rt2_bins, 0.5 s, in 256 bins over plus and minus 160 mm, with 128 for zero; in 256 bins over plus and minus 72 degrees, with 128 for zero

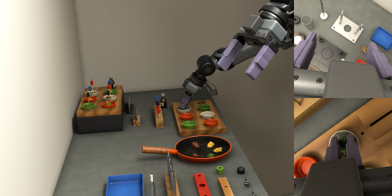R 407 -471 50, 44 -27 -86, -52 -85 0, 16. L 462 383 420, 67 22 -71, 31 -95 0, 94. Base. Camera 792 1320 673, -12 -95 -30, -99 15 -7

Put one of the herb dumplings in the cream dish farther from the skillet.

0 128 128 125 128 128 128 195 128 128 128 128 128 128 0 128 128 128
